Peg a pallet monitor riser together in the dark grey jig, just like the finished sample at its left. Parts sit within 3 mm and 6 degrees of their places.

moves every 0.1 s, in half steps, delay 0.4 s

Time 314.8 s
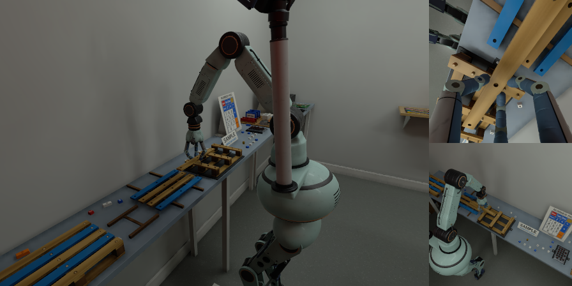C521 R476632543501600498414502551032t500471647i517512645m482512645e522500520

R508510590
R506510578
R505508556t500510496i497495498m503495498
R503506536
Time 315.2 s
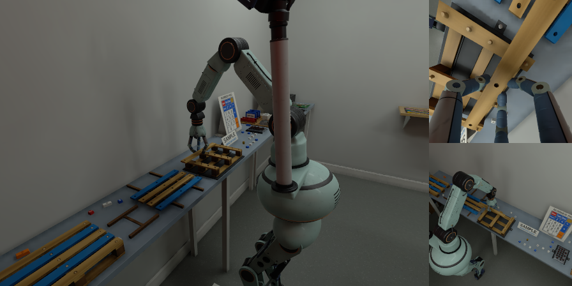C521 R478634565502600498414503552030t500472647i516513644m484513644e522505530

R502502520
hold
hold
hold
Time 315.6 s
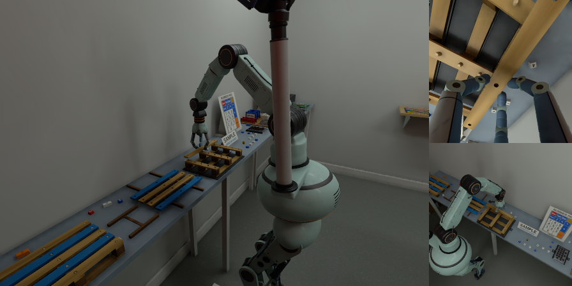C521 R479636582502600498415503552030t500471647i516513644m484512644e521511539

R498506500500500496500
R498514500498500492500
R500518500498500492500
R500516502498500496500
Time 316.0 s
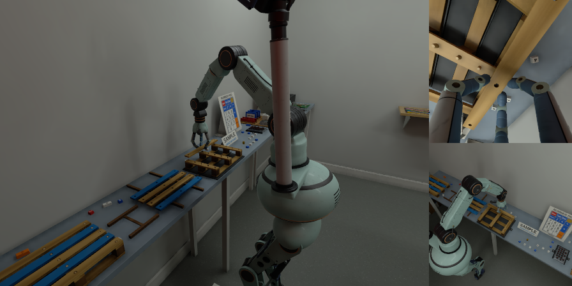C521 R480636584502600498415502552030t500472647i516513644m484513644e521512540

R500514500
R502514500
R500510500
hold
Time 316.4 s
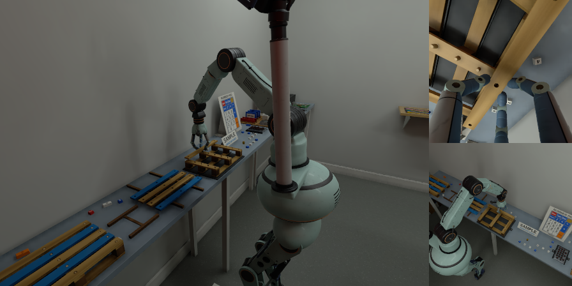C521 R480639584506600498415507552030t500472647i516513644m484513644e519515541

hold
hold
Rt500505499i498497499m502497499
Rt500499500i499500500m501500500
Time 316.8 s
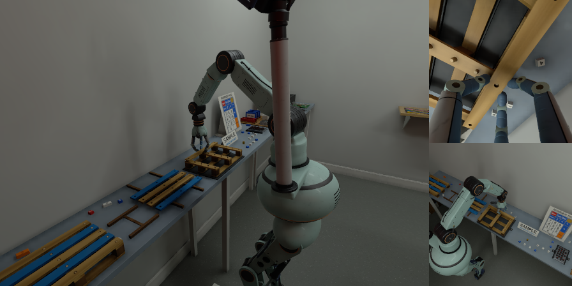C521 R480642584507600497415507552030t500472647i516513644m484513644e518517542

Rt500498500i502501500m498501500
Rt500496499i504502500m496502500
hold
Ri504502501m496502501
Rt500501500i506501501m494501501
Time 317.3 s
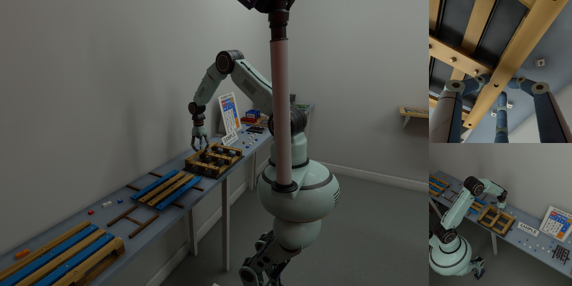C521 R480642584507600497415507552031t500471647i516513644m484513644e518517542

Ri506501502m494501502
Ri506500501m494500501
Ri504500501
R500498500
